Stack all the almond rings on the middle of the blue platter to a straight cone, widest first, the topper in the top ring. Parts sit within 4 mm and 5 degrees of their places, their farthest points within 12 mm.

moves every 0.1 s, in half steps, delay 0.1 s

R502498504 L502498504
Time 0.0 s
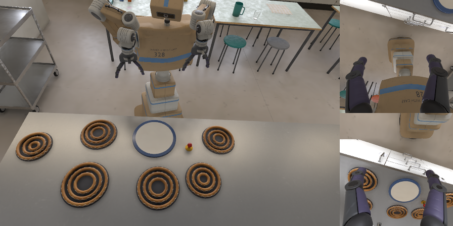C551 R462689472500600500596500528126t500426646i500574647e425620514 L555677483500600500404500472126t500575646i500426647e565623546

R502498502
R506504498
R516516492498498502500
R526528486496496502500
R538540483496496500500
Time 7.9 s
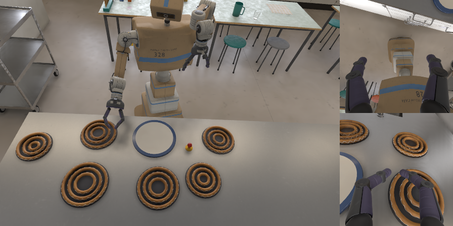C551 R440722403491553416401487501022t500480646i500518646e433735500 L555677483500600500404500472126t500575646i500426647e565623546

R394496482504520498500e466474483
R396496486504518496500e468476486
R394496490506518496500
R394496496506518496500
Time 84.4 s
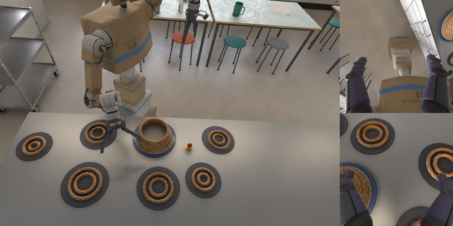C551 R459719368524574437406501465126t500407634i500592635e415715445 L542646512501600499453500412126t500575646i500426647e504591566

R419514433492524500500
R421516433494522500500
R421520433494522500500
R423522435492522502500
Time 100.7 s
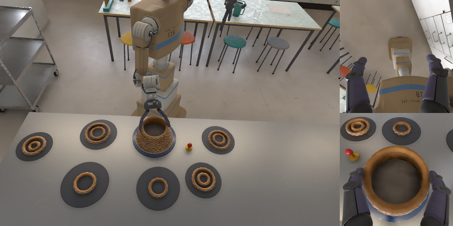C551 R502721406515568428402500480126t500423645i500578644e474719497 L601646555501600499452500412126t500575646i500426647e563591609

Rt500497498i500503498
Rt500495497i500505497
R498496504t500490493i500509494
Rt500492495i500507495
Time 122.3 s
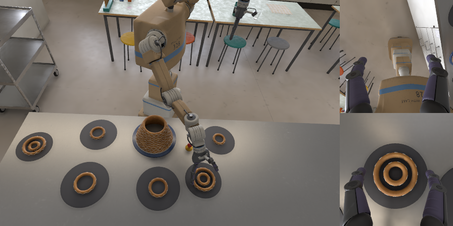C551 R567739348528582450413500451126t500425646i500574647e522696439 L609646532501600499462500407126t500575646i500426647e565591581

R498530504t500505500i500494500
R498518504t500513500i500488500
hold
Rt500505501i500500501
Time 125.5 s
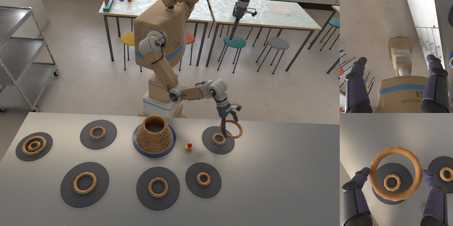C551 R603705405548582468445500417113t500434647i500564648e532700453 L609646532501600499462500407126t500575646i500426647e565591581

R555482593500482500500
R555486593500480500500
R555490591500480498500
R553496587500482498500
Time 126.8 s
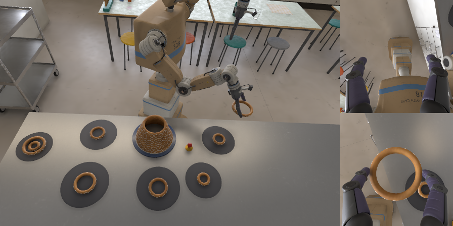C551 R623705436554582480464500407113t500434647i500564648e540698465 L609646532501600499462500407126t500575646i500426647e565591581

B488492493
B478487488
B469482482
B462477477
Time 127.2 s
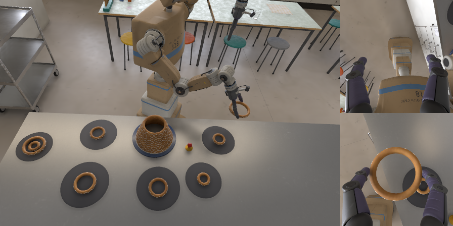C551 R613705433553582478462500408113t500434647i500564648e527698462 L602646528501600499460499409126t500575646i500426647e556590578

B456473474
B449469471
B446468469
B445467468
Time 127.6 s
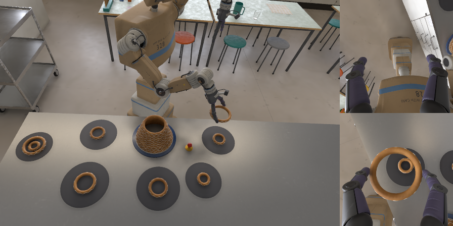C551 R579705421551582474455500411113t500434647i500564648e496698458 L577646518501600499453500412126t500575646i500426647e534591571

B443467467
B443466467
B446468468
B451471471
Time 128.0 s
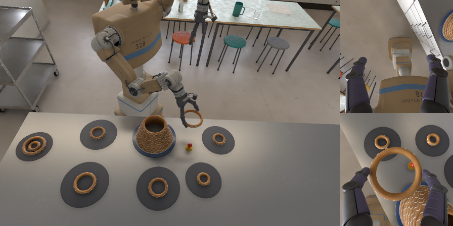C551 R539705412549582469446500416113t500434647i500564648e460698456 L545646508501600499444500417126t500575646i500426647e509591565

B456474475
B464478479
B471482483
B480487488
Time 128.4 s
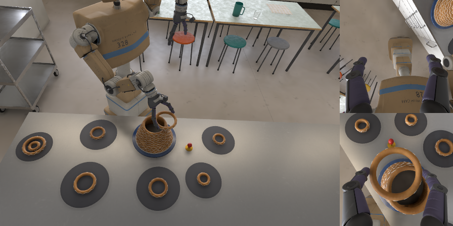C551 R509705408546582466440500420113t500434647i500564648e436698457 L522646503501600499439500421126t500575646i500426647e492591562

B489493494
hold
hold
hold
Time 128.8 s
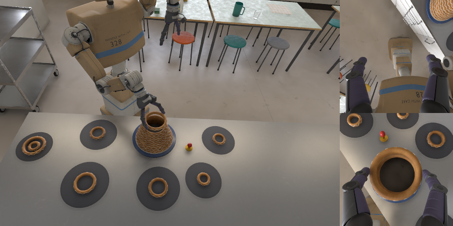C551 R502705407546582465439500421113t500434647i500564648e432698458 L517646502501600499437500422126t500575646i500426647e489591562

hold
hold
R488508500498500498500
R486522496
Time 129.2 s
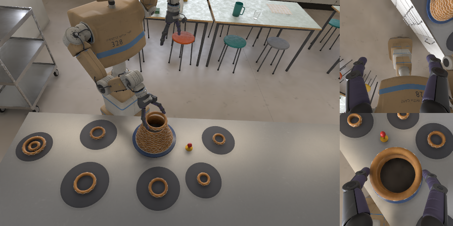C551 R502705407546582465439500421113t500434647i500564648e431699458 L516646502501600499437500422126t500575646i500426647e488591562

R490524498 L502500504
R496516502t500509502i500484503
R498506504t500503501i500495501
Rt500499500i500501500
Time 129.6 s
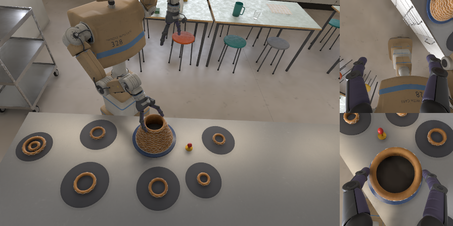C551 R500710406546581465439500421113t500434647i500564648e429702459 L517646502501600499437500422126t500575646i500426647e488591562

Rt500497500i500503500
Rt500496500i500505500
hold
Rt500497500
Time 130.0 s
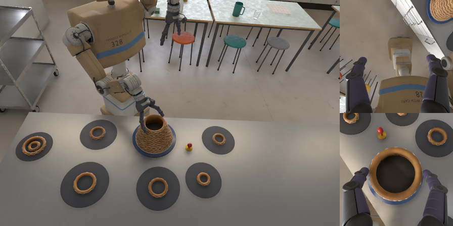C551 R500710406546581465439500421123t500429647i500569647e429702459 L517646502501600499437500422126t500575646i500426647e488591562

Ri500501500
Rt500499499i500502499
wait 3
R496496504t500505500i500495500
Rt500506500
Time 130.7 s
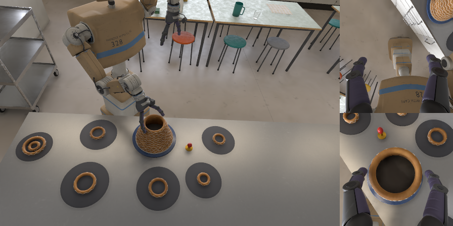C551 R500710406546581465439500421125t500429646i500571647e429702459 L517646502501600499437500422126t500575646i500426647e488591562

Ri500495500
Rt500504500i500496500
Rt500498500i500498500
Rt500503502i500492502
Rt500509503i500484503
Rt500515503i500477503
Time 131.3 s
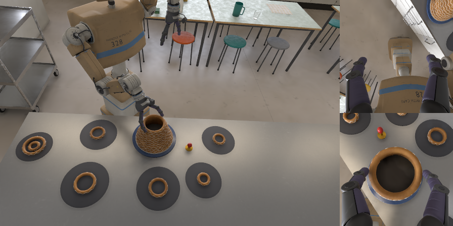C551 R500710406546581465439500421114t500433647i500564647e429702459 L517646502501600499437500422126t500575646i500426647e488591562

Ri500479503
Rt500515502i500478502
Rt500515502
hold
Ri500478502
hold
R500496502
hold
R502494502
R504496502
hold
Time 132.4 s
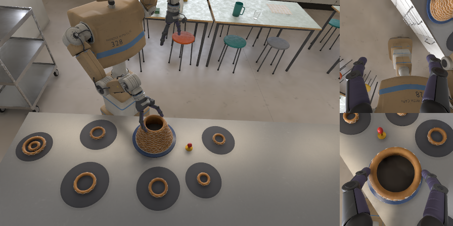C551 R500710406546581465439500421111t500435647i500563647e429701459 L517646502501600499437500422126t500575646i500426647e488591562

R502498504t500510502i500483502
R500498504t500503501i500494501
Rt500499500i500501500
Rt500497500i500503500
Rt500496500i500505500
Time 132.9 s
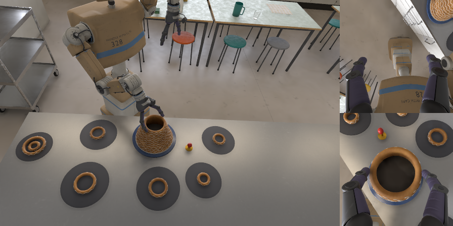C551 R500710406546581465439500421117t500432647i500566647e429701459 L517646502501600499437500422126t500575646i500426647e488591562

Rt500494500i500507500
hold
hold
hold
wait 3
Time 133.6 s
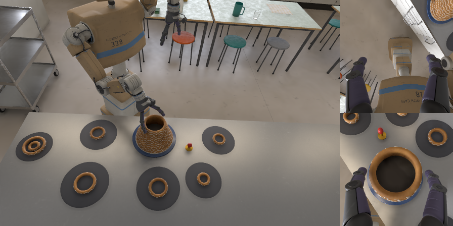C551 R500710406546581465439500421126t500427647i500572647e429701459 L517646502501600499437500422126t500575646i500426647e488591562

R494476504t500501500i500498501
R484456502498502500500t500506502i500491503
R456454485498508500500t500501500i500498501
R428468469500514500500t500506502i500491503
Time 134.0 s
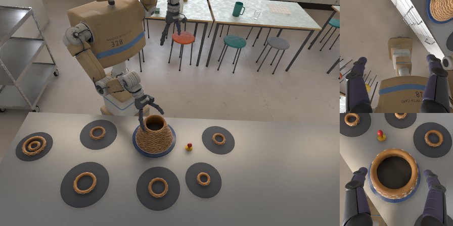C551 R496704405545581463437499422120t500430648i500567649e428700456 L517646502501600499437500422126t500575646i500426647e488591562

R409482457502516500500t500510502i500484503
R405494453502518500500t500512503i500480503
R403502455500518500500t500496497i500507496
R403502459500518502500t500497498i500507498
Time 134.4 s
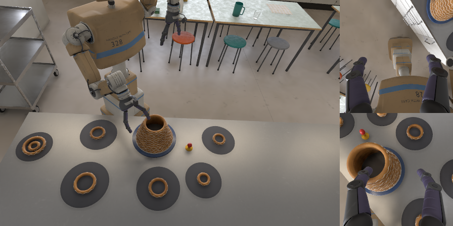C551 R476703394541581458428501431097t500439650i500553651e419703452 L517646502501600499437500422126t500575646i500426647e489591562

R403504463500518502500t500491496i500517495
R399506464500520502500
R398510468500520502500t500495499
R398510472500522502500i500503499
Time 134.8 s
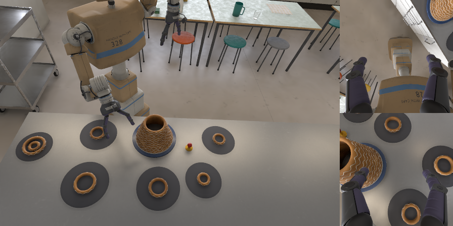C551 R455705386535581453419501441122t500430646i500569647e408706449 L517646502501600499437500422126t500575646i500426647e489591562

R398510474500522502500t500499500
R396512478498522502500t500501500
R396512482500522500500t500501500
R396512484500522500500
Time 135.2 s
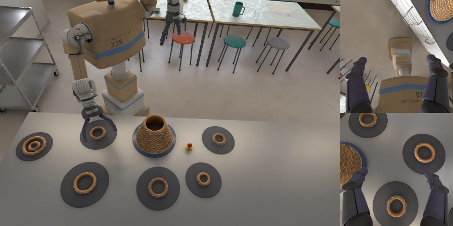C551 R433708380527581448411501455123t500430646i500570647e397710450 L517646502501600499437500422126t500575646i500426647e489591562

R396514488500524502500
R396514490500526502500
R398514494500524502500
R396516496500524502500
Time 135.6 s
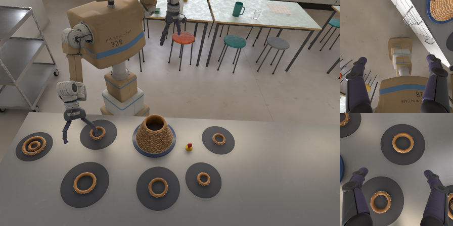C551 R410711378518581445404501471123t500430646i500570647e387712453 L517646502501600499437500422126t500575646i500426647e489591562

R394516500500526502500
R396516502500528502500
R396518506500528502500
R396520510500528502500
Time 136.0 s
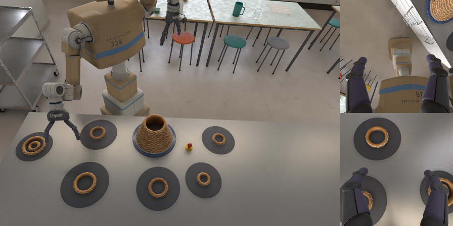C551 R388716377507582442401500489123t500430646i500570647e379714458 L517646502501600499437500422126t500575646i500426647e489591562

R394520512500530502500
R396522514500532500500
R398524516500532500500
R400526520500532502500
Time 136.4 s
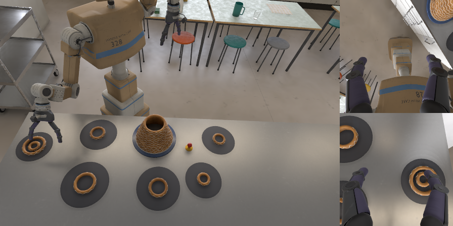C551 R365721380494582442401501511123t500430646i500570647e373716463 L517646502501600499437500422126t500575646i500426647e489591562

R404532523500532502500
R410538523500532502500
R432542519500528502500
R456540513500522502500
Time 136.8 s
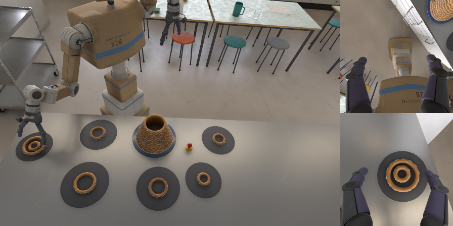C551 R346729384481582445406500533123t500430646i500570647e371718468 L517646502501600499437500422126t500575646i500426647e489591562

R482524508
R496508504
hold
hold
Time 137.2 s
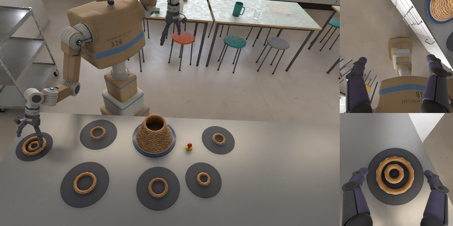C551 R344733384478581446407500537123t500430646i500570647e372718470 L517646502501600499437500422126t500575646i500426647e489591562

R502512504
R502528504502500498500
R502536502
R500534502
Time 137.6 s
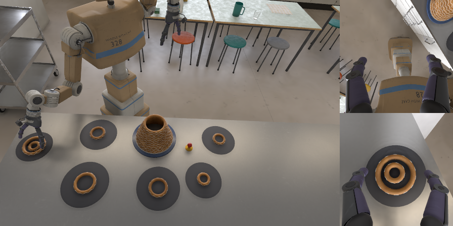C551 R344738384479582447407500537123t500430646i500570647e376720470 L517646502501600499437500422126t500575646i500426647e489591562

R500528502
R500524504t500506500i500494500
R500514504t500512500i500488500
Ri500488500
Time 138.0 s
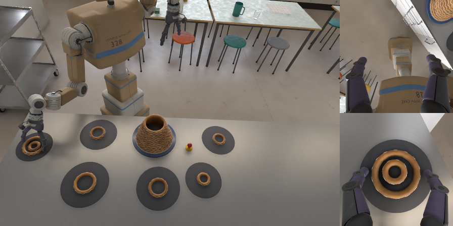C551 R344744384479582447407500537112t500435646i500564647e382720470 L517646502501600499437500422126t500575646i500426647e489591562

Rt500508500i500496500
Rt500498501i500496501
Rt500503502i500487502
Rt500508503i500477503
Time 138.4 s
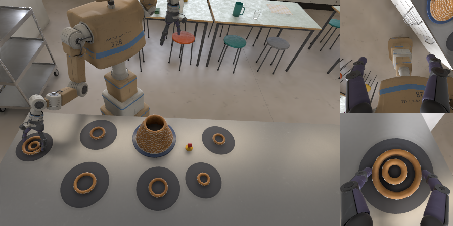C551 R344744384479582447407500537107t500437647i500560647e382720470 L517646502501600499437500422126t500575646i500426647e489591562

Rt500512502i500479502
R500498502t500517501i500479500
R500496502i500480500
R500478502
R500454502
